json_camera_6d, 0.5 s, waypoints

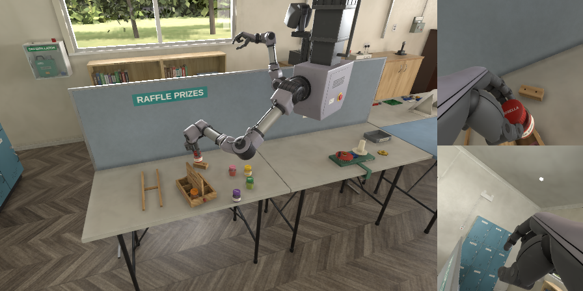R 115 -670 1656, -76 62 18, -64 -70 -32, 15, tips 15 25 124, 22 68 126, 5 43 74, -11 40 66, -27 38 59. L -131 43 1524, 24 80 55, 43 42 -80, 37, tips 15 -21 124, 23 -73 125, 5 -73 125, -12 -43 56, -28 -40 51. Base. Camera 1789, -2 -86 -50
{"right": {"position": [0.115, -0.670, 1.656], "rotation": [0.072, 0.360, -0.930, -0.641, -0.698, -0.320], "gripper": 0.015, "thumb": [0.015, 0.025, 0.124], "index": [0.022, 0.068, 0.126], "middle": [0.005, 0.043, 0.074], "ring": [-0.011, 0.040, 0.066], "little": [-0.027, 0.038, 0.059]}, "left": {"position": [-0.131, 0.043, 1.524], "rotation": [0.871, -0.425, 0.248, 0.431, 0.416, -0.800], "gripper": 0.037, "thumb": [0.015, -0.021, 0.124], "index": [0.023, -0.073, 0.125], "middle": [0.005, -0.073, 0.125], "ring": [-0.012, -0.043, 0.056], "little": [-0.028, -0.040, 0.051]}, "base": [0.000, 0.000, 0.000]}

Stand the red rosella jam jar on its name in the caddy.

{"right": {"position": [0.114, -0.670, 1.656], "rotation": [0.072, 0.360, -0.930, -0.641, -0.698, -0.320], "gripper": 0.016, "thumb": [0.015, 0.025, 0.124], "index": [0.023, 0.068, 0.126], "middle": [0.005, 0.043, 0.073], "ring": [-0.012, 0.040, 0.066], "little": [-0.027, 0.038, 0.059]}, "left": {"position": [-0.197, 0.099, 1.445], "rotation": [0.768, -0.494, 0.408, 0.610, 0.371, -0.700], "gripper": 0.022, "thumb": [0.017, -0.038, 0.121], "index": [0.022, -0.065, 0.123], "middle": [0.005, -0.066, 0.122], "ring": [-0.012, -0.043, 0.056], "little": [-0.027, -0.039, 0.051]}, "base": [0.000, 0.000, 0.000]}
